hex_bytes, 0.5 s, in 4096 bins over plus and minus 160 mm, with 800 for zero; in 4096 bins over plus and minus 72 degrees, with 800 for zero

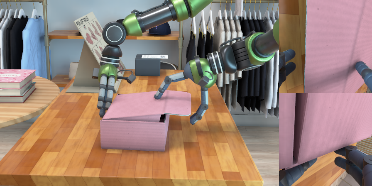R -104 371 1165, -7 67 -74, 17 -72 -67, 28, tips 0 -23 145, 12 22 147, -12 22 147. L 104 347 1111, -54 84 6, -84 -54 8, 100, tips 0 59 145, 12 -58 147, -12 -58 146. Base. Camera 422, 0 27 96, 100 0 0

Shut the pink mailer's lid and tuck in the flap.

81D81080A7FF8067FCC828008008008008008008008008007EFA1D7DD8478077EF3698008147FC800800800800800800800800800
